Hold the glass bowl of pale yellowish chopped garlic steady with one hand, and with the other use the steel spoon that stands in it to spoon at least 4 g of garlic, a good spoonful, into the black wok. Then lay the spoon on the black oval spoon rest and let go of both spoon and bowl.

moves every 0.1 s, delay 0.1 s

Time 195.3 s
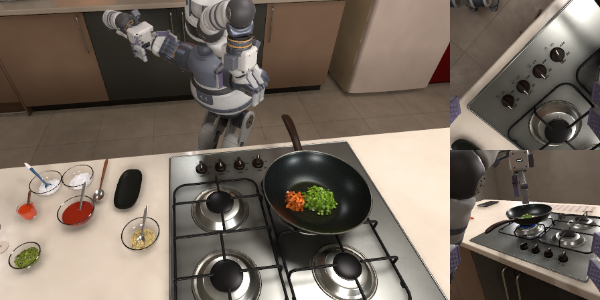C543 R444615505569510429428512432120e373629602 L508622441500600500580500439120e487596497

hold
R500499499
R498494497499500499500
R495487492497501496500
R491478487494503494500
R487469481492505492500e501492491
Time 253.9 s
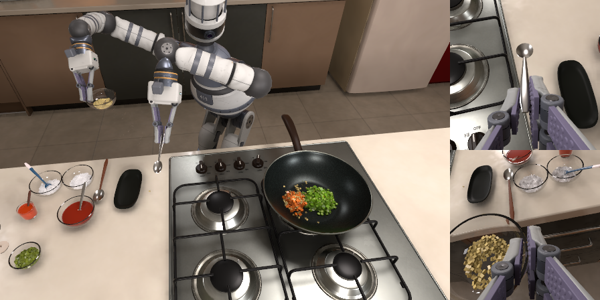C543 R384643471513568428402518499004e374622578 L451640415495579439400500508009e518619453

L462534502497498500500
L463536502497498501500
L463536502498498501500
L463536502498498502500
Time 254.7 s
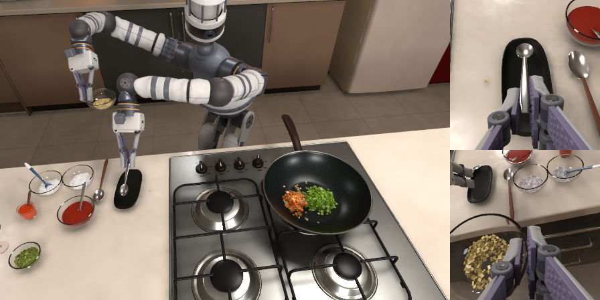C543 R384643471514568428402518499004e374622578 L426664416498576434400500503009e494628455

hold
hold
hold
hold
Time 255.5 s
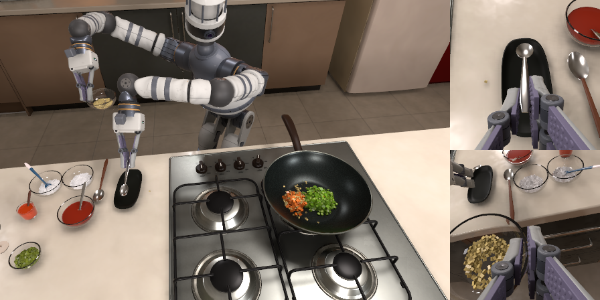C543 R384643471514568428402518499004e374622578 L426664416498576435400500503009e495628455

hold
hold
hold
hold
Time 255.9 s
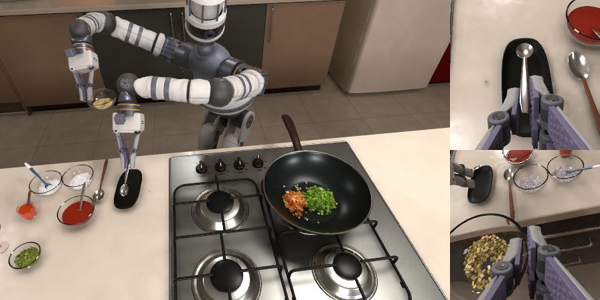C543 R384643471514568428402518499004e374622578 L426664416499576435400500503009e494628455

hold
hold
hold
hold
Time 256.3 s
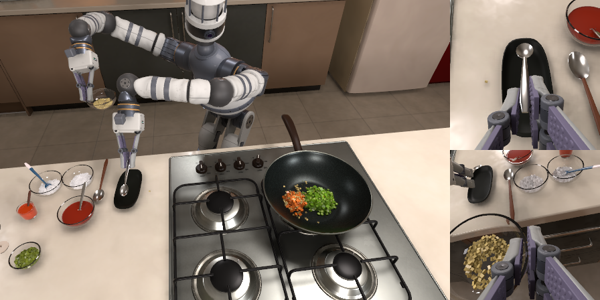C543 R384643471514568428402518499004e374622578 L426664416499576435400500503009e494628455

hold
hold
hold
hold
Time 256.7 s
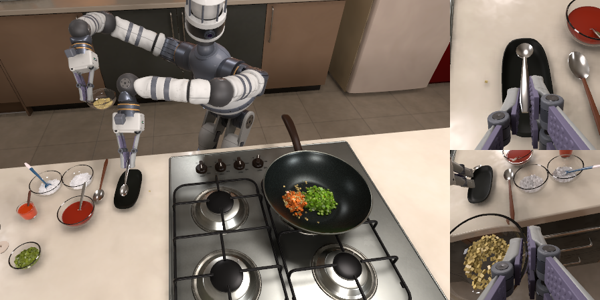C543 R384643471514568428402518499004e374622578 L426664416499576435400500503009e494628455

hold
hold
hold
hold
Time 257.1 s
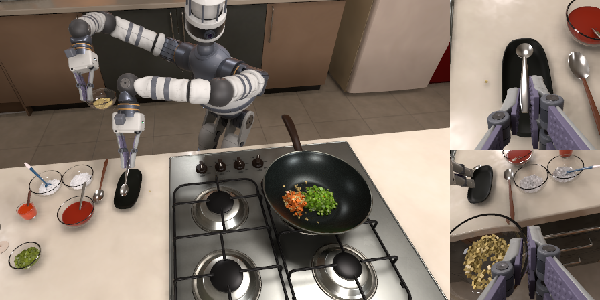C543 R384643471514568428402518499004e374622578 L426664416499576435400500503009e494628455

hold
hold
hold
hold
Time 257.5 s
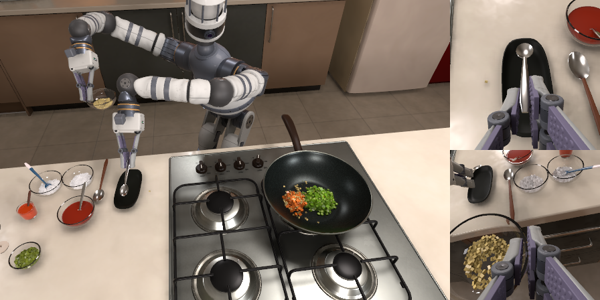C543 R384643471514568428402518499004e374622578 L426664416499576435400500503009e494628455

hold
hold
hold
hold
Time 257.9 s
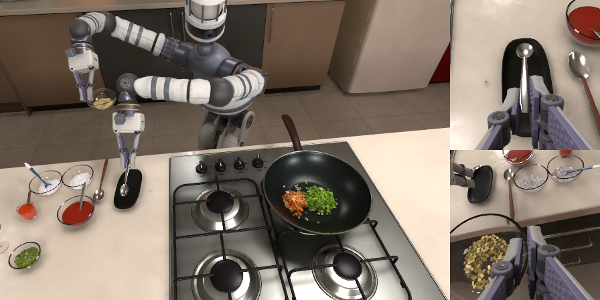C543 R384643471514568428402518499004e374622578 L426664416499576435400500503009e494628455

hold
L500508499498500500500
L500515499497500500500
L500518498497500500500
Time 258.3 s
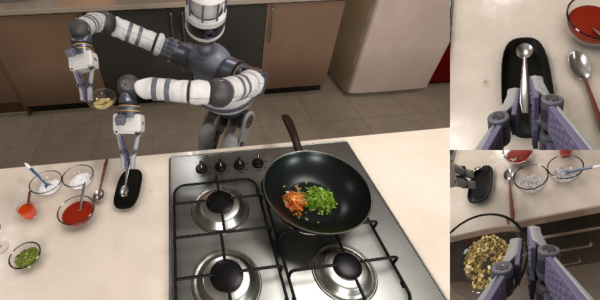C543 R384643471514568428402518499004e374622578 L426667416499574433400501503009e495630455

L499515498498500501500
L499513498498500501500
L500510498498500500517
L500506499
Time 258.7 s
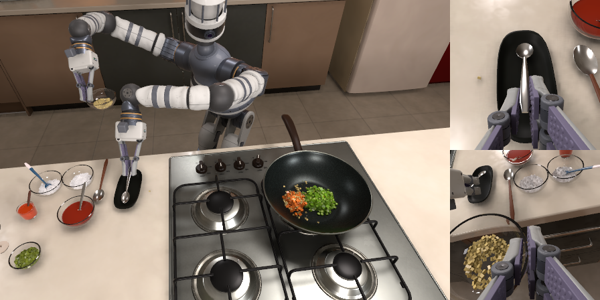C543 R384643471513568428402518499004e374622578 L426673415498572431400500503009e495632454

hold
hold
hold
hold
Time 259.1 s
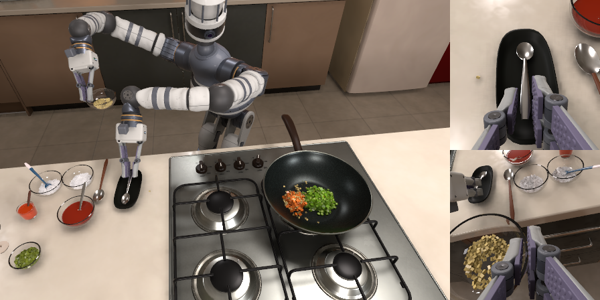C543 R384643471513568428402518499004e374622578 L426674415498572430400500503026e495632454

L501497501
L501487504
L500475510500501500500
L500470518499504500500
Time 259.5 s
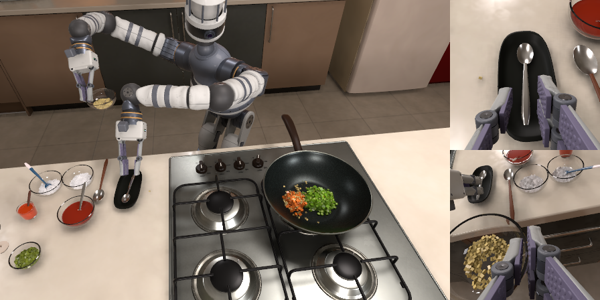C543 R384643471514568428402518499004e374622578 L426670416498572430400500503026e495631454

L500473525498508501500
L500475533498513501500
L501476540498516501500
L501478545497518501500
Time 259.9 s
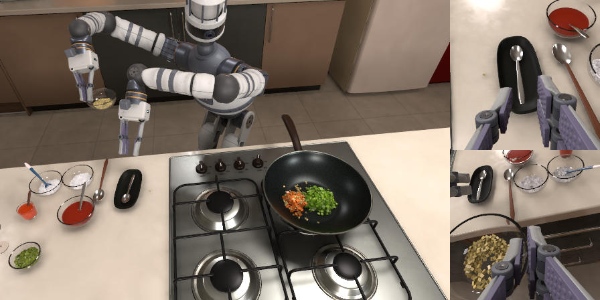C543 R384643471514568428402518498004e374622578 L426657430485569430402499520026e501623455

L500479546497519501500
L500479545498519501500
L500478545498519501500e510491502
L500478546497519501500
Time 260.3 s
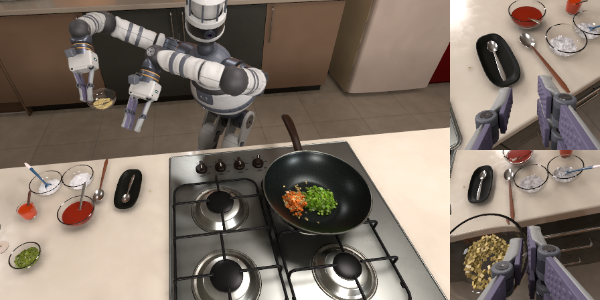C543 R384643471514568428402518499004e374622578 L426649446467566432410498543026e505619456

L500479546497519501500
L499478547498520501500
L499479545498520501540
L496481538498520501540
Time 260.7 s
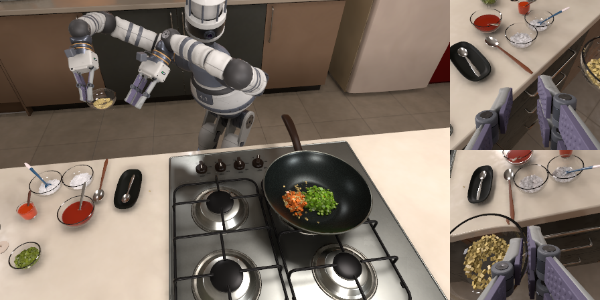C543 R384643471514568428402518499004e374622578 L426639468446562443427499568026e509613458

L491483530498520501540
L484487517499520501540
L478491506500520500540
L475493498501520500540
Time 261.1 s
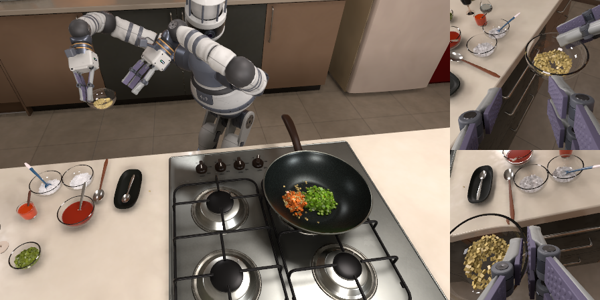C543 R384643471513568428402518499004e374622578 L421634476432560459449501586069e510614457

L473494496501520501540
L473494495500520501536
L475494495500518501500
L484496497500512501500
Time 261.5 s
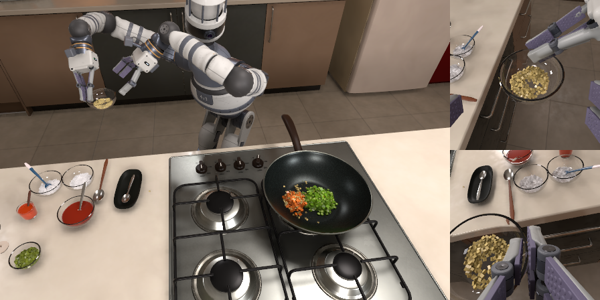C543 R384643471513568428402518499004e374622578 L410631474423561479474500597116e508620454

hold
hold
hold
L499501499
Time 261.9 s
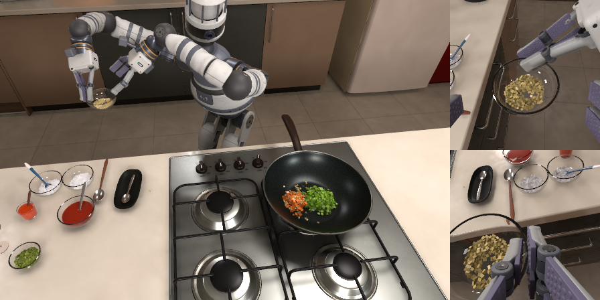C543 R384643471513568428402518499004e374622578 L408631474422560482478500598116e508621453

hold
L500500500
hold
hold
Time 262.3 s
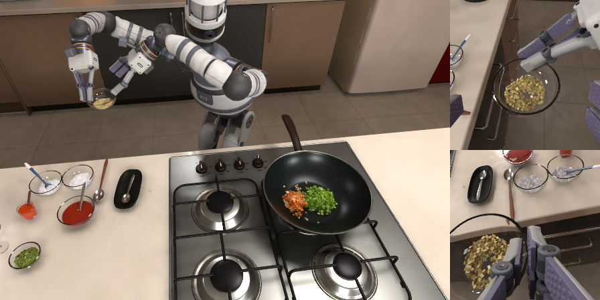C543 R384643471514568428402518499004e374622578 L408631474422560482478500598116e508621453

hold
hold
hold
hold
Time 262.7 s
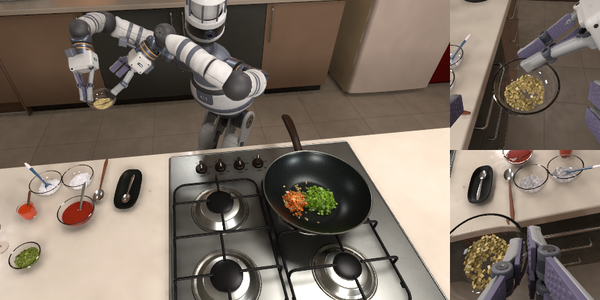C543 R384643471514568428402518499004e374622578 L408631474422560482478500598116e508621453

hold
hold
hold
hold
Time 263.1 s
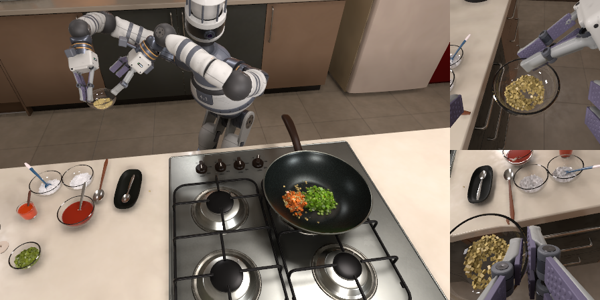C543 R384643471514568428402518499004e374622578 L408631474422560482478500598116e508621453

hold
hold
hold
L490509498
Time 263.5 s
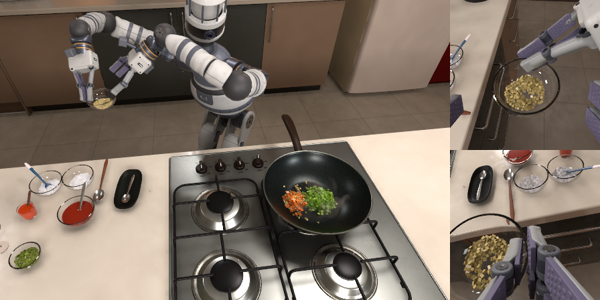C543 R384643471514568428402518499004e374622578 L408631474422560482478500598116e508621453

L481518496
L476522496
L479520496
L481517496
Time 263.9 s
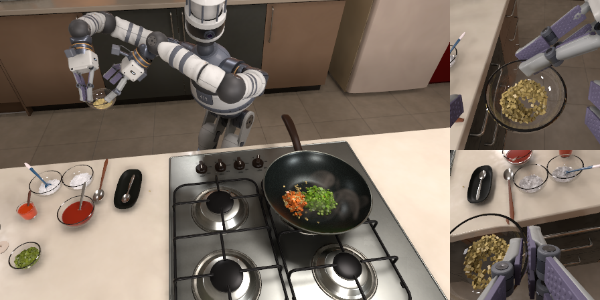C543 R384643471513568428402518499004e374622578 L400639472422560482478500598116e502625453

L483515497
L485512497
L488510497
L493506498
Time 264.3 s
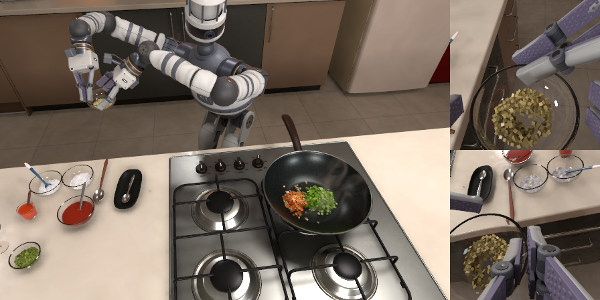C543 R384643471513568428402518499004e374622578 L393644471422560482478500598116e497627454

hold
hold
L500500500500500500471
L500500500
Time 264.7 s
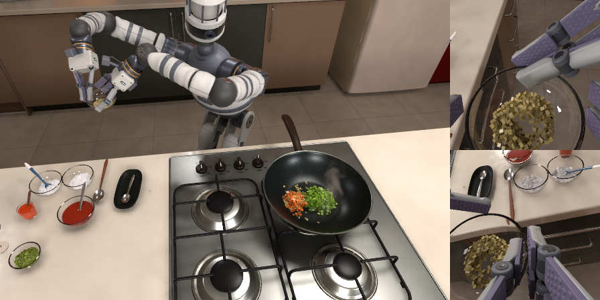C543 R384643471514568428402518499004e374622578 L393645471422560482478500598116e497628454

hold
hold
hold
hold
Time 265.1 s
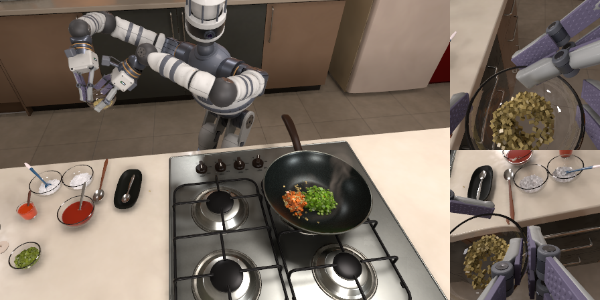C543 R384643471513568428402518499004e374622578 L393645471422560482478500598094e497628454

hold
hold
R500500500500500500524
hold
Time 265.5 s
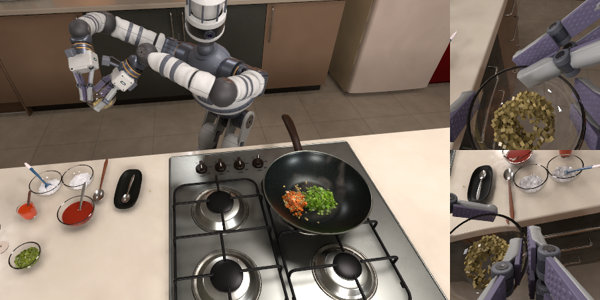C543 R384643471513568428402518499004e374622578 L393645471422560482478500597094e497628454

hold
hold
hold
hold
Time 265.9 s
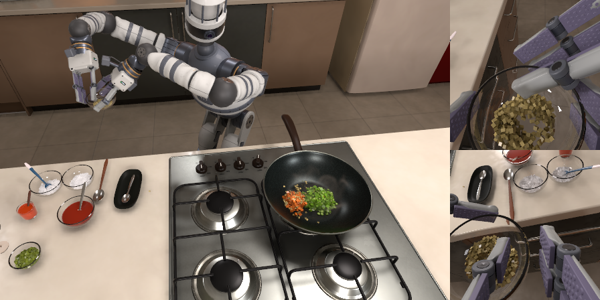C543 R384643471513568428402518499030e374622578 L393645471422560482478500598094e497628454

R500498501
R498489507
R496479515
R491476521
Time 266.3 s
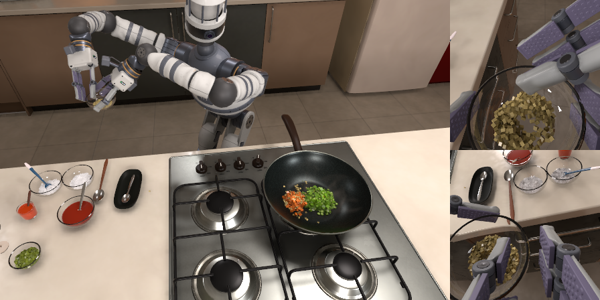C543 R383640473513568428402518499030e374621578 L393645471422560482478500598094e497628454

R486477523500500500500 L501500498
R478480527 L505499489e505506495
R472481530 L511498478500499500500
R468483531e497509514 L515499469500497500500
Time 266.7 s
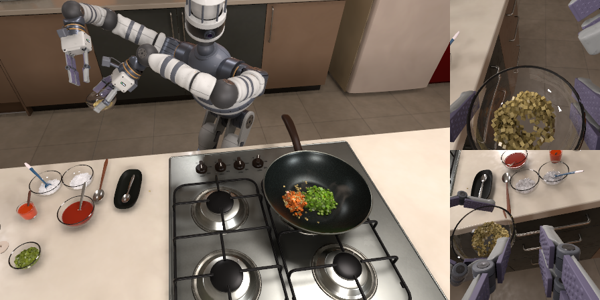C543 R374629485513568428402518499030e374621587 L395644466422560482478500597094e500630452

R470485530e497509510 L517501465500495500500
R480491520 L519503460500491500500
R492496508 L521504456500488500500
L522506453500487500500
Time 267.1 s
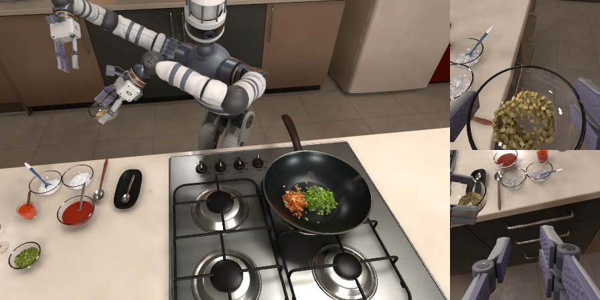C543 R366625494514568428402518498030e373624590 L403645450424560474467500594094e508632449

L522507452500486500500
L522507453500486499500
L523506453500486499500
L523506453500486500500
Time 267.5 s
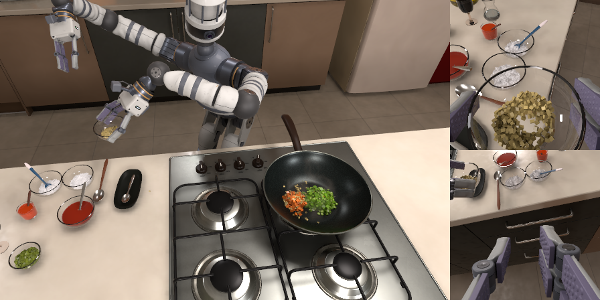C543 R366625494513568428402518499030e373624589 L411648433430560461451500587094e514633447

L523506453499485500500
L522507453499485500500
L522506453500486500500
L523506453500486500500
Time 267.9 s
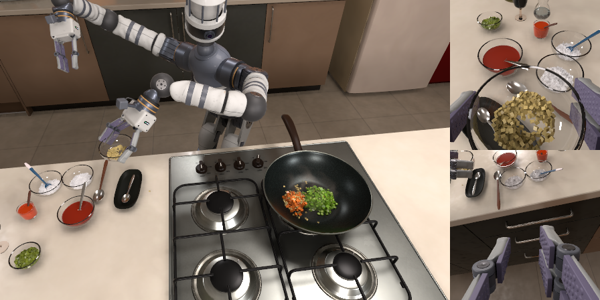C543 R366625494513568428402518499030e373624589 L421651410441560446433500574094e520635445

L523505453499486500500
L523506453499486500500
L523506454500486500500
L522506454500486500500
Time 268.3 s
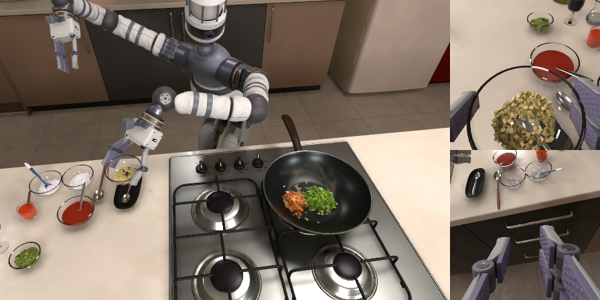C543 R366625494513568428402518499030e373624589 L431654391453561436419500559094e521637445

L521507455499487500500e493507499
L518511459499489500500
L515515465499492500500
L511521471
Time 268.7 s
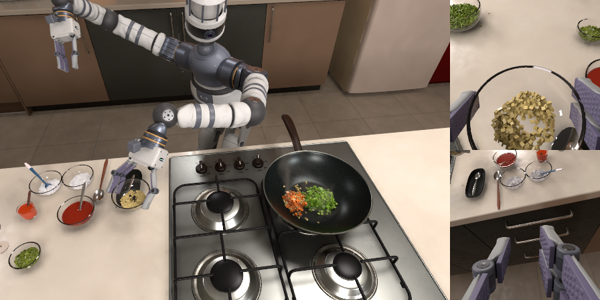C543 R366625494513568428402518499030e373623590 L438658375463561430412500547094e519639445

L508523475
L507524477
L506524479
L504522484
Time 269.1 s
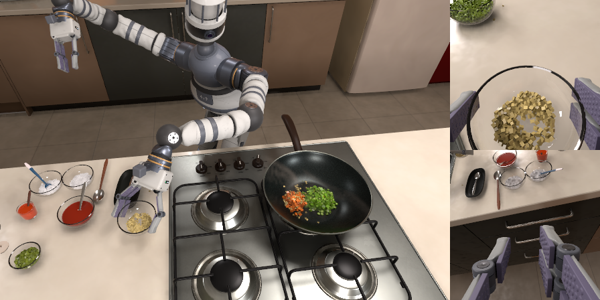C543 R366625494513568428402518499030e373623590 L443669363464561429411500545094e517645444

L503519489
L501515494
L500512498500500500520
hold
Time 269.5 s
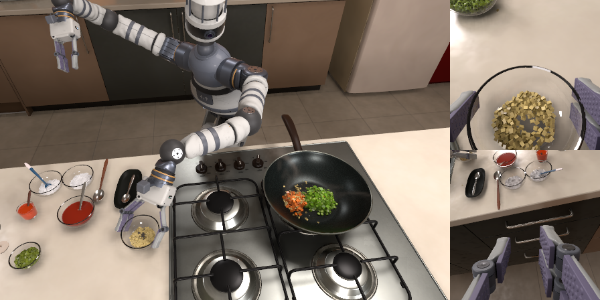C543 R366625494513568428402518499030e373623590 L444675360464560429411500545094e516647443

L499502501
hold
hold
L500500500
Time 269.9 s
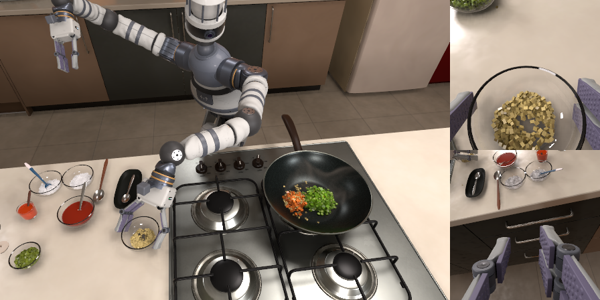C543 R366625494513568428402518499030e373623590 L443676360464560429411500545115e516648443

L500498501
L501486506
L501472512
L502465521
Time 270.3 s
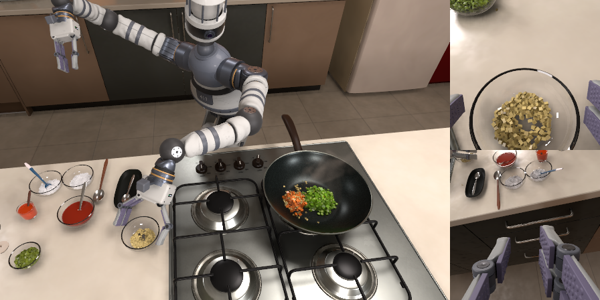C543 R366625494513568428402518499030e373623589 L444670362464560429411500545114e518645443

L502465529
L503465536
L503465540
L504466541
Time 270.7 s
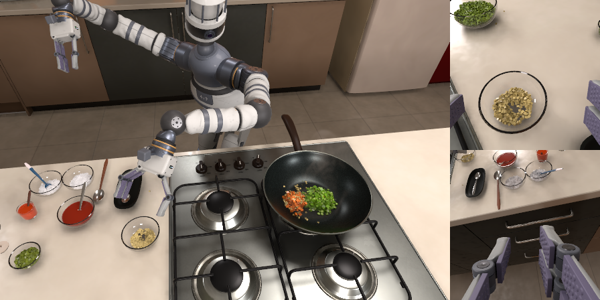C543 R366625494513568428402518499030e373623589 L445656376464560428411500545114e525638444

L503468540e510487503
L502479526
hold
hold
